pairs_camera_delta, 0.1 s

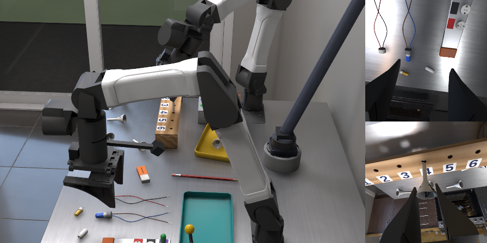R -25 -76 1553, -50 71 48, -5 54 -84, 29. L -144 151 1158, -4 83 55, -11 54 -83, 75. Camera 851, 1 -85 -52

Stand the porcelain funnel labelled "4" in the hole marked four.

R: position x=+0 y=+7 z=+4 rotation rx=+0.1 ry=+0.1 rz=+0.6 grip=-3
